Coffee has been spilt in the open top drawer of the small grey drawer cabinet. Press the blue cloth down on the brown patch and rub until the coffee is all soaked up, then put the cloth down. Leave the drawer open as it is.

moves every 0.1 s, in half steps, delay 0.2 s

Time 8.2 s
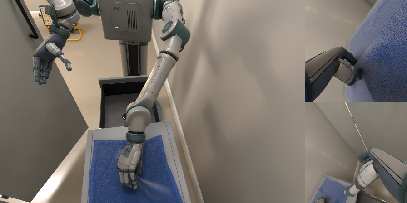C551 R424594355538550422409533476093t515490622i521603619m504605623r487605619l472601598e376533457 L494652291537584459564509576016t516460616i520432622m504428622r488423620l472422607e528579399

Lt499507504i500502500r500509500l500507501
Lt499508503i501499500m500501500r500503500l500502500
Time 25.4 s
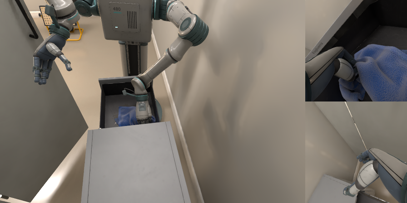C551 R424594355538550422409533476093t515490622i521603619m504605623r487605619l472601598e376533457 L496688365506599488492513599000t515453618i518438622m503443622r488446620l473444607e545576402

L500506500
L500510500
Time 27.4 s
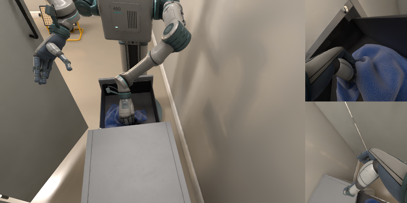C551 R424594355538550422409533476093t515490622i521603619m504605623r487605619l472601598e376533457 L477690370506599490492510599000t515453618i518438622m503443622r488446620l473444607e529581399

L578508519e561492512
L546508511
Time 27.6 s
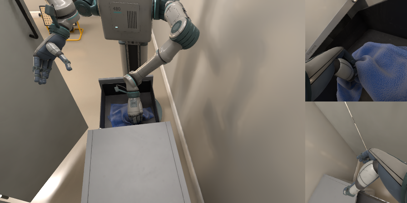C551 R424594355538550422409533476093t515490622i521603619m504605623r487605619l472601598e376533457 L487690373506599491492510599000t515453618i518438622m503443622r488446620l473444607e537579400

L520508506
hold
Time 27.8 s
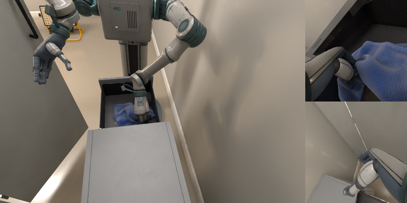C551 R424593355538550422409533476093t515490622i521603619m504605623r487605619l472601598e376533457 L494690374506599491492510599000t515453618i518438622m503443622r488446620l473444607e543577401

hold
hold
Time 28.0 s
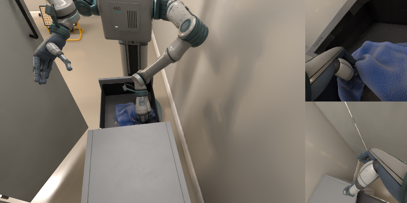C551 R424594355538550422409533476093t515490622i521603619m504605623r487605619l472601598e376533457 L495690374506599491492510599000t515453618i518438622m503443622r488446620l473444607e545577402

hold
L474508507504500500500
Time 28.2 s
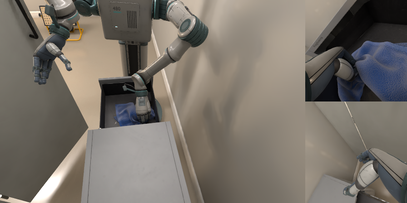C551 R424594355538550422409533476093t515490622i521603619m504605623r487605619l472601598e376533457 L495690374506599491492510599000t515453618i518438622m503443622r488446620l473444607e545577402

L443508513
L420508519504500500500
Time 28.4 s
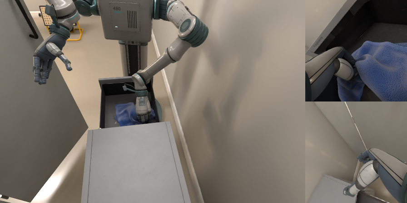C551 R424594355538550422409533476093t515490622i521603619m504605623r487605619l472601598e376533457 L493690375506599492492509599000t515453618i518438622m503443622r488446620l473444607e544577401

L409508522506500501500
L415508520
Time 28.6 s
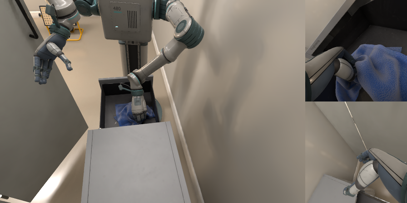C551 R424594355538550422409532476093t515490622i521603619m504605623r487605619l472601598e376533457 L488690376506600492492508599000t515453618i518438622m503443622r488446620l473444607e541578400

L432508521504500502500
L485508528506500501500
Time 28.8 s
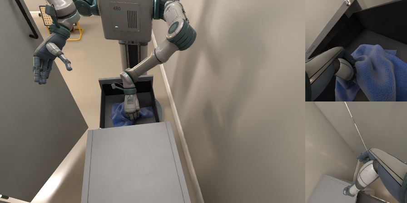C551 R424594355538550422409533476093t515490622i521603619m504605623r487605619l472601598e376533457 L478690378506600494492506599000t515453618i518438622m503443622r488446620l473444607e534580399

L541510538506500501500
L580510549506500501500e561494505
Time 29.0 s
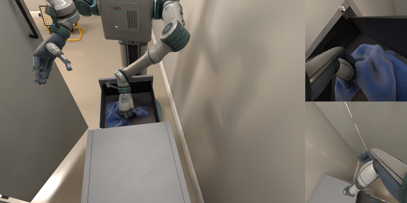C551 R424594355538550422409533476093t515490622i521603619m504605623r487605619l472601598e376533457 L472690380506600495492506600000t515453618i518438622m503443622r488446620l473444607e528581399

L595510555506498501500
L592510553506498501500e575496512
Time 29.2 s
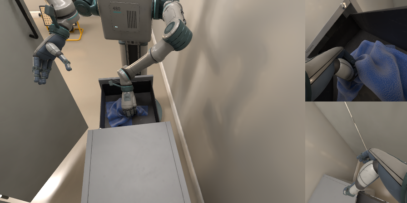C551 R423594355538550422409533476093t515490622i521603619m504605623r487605619l472601598e376533457 L478690384505600496492504600000t515453618i518438622m503443622r488446620l473444607e530580399

L572510547507500499500e575516517
L513510536507500499500e531524505
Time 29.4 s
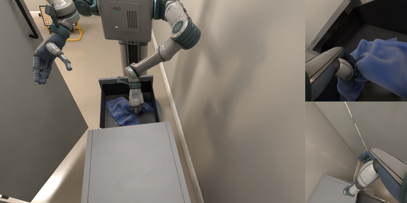C551 R424594355538550422409533476093t515490622i521603619m504605623r487605619l472601598e376533457 L488690390505600498492502600000t515453618i518438622m503443622r488446620l473444607e538579400

L455510526509500500500e468526492
L423510521512500499500e444524486
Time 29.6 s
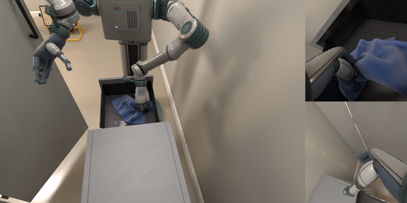C551 R424593355538550422409533476093t515490622i521603619m504605623r487605619l472601598e376533457 L493690394505600500492501600000t515453618i518438622m503443622r488446620l473444607e546579402

L422510520
L450510514506500501500
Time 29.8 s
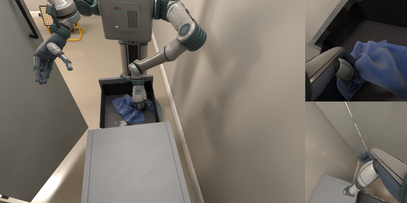C551 R424594355538550422409532476093t515490622i521603619m504605623r487605619l472601598e376533457 L487690397505600502492498600000t515453618i518438622m503443622r488446620l473444607e544581401

hold
hold
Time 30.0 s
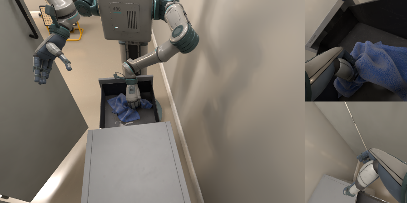C551 R423594355538550422409533476093t515490622i521603619m504605623r487605619l472601598e376533457 L479690398505600504492496600000t515453618i518438622m503443622r488446620l473444607e538583400

hold
hold
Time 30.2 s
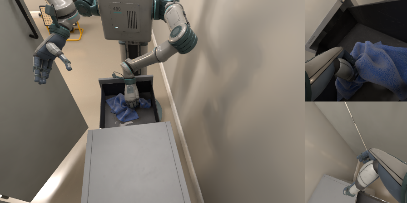C551 R424593355538550422409533476093t515490622i521603619m504605623r487605619l472601598e376533457 L479690398505600505492496600000t515453618i518438622m503443622r488446620l473444607e536584399

L500488496500500500500
L501460485497500501500
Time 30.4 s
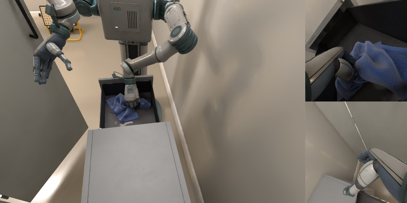C551 R424594355538550422409533476093t515490622i521603619m504605623r487605619l472601598e376533458 L479690398505600505492496600000t515453618i518438622m503443622r488446620l473444607e536584399

L502428474494500499500
L502402467489500499500e525432513
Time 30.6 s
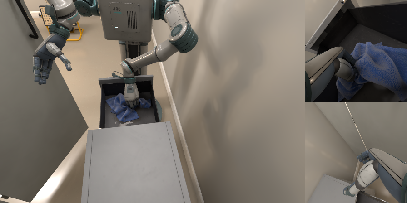C551 R424594355538550422409533476093t515490622i521603619m504605623r487605619l472601598e376533458 L479687398505600504492496600000t515453618i518438622m503443622r488446620l473444607e536583399

L502390462488500498500e528428519
L504386459487500495500e533426524
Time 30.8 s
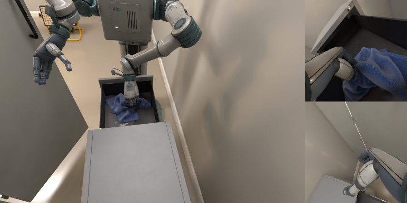C551 R424594355538550422409533476093t515490622i521603619m504605623r487605619l472601598e376533458 L479678394505600501492499600000t515453618i518438622m503443622r488446620l473444607e538577400

L505384453488500493500e530428529
L504388450489502490500e526432532
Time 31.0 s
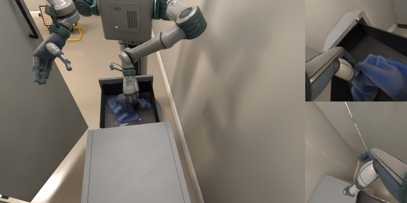C551 R424594355538550422409533476093t515490622i521603619m504605623r487605619l472601598e376533457 L479666390506600496492504600000t515453618i518438622m503443622r488446620l473444607e542569402

L504388446492502485500e517438532
L506394442494502481500e509448530
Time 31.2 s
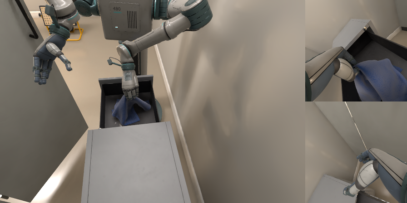C551 R424594355538550422409533476093t515490622i521603619m504605623r487605619l472601598e376533457 L480654385509599492492509599000t515453618i518438622m503443622r488446620l473444607e545561405

L506396438494502477500e502454526
L508398434495504475500e495462522
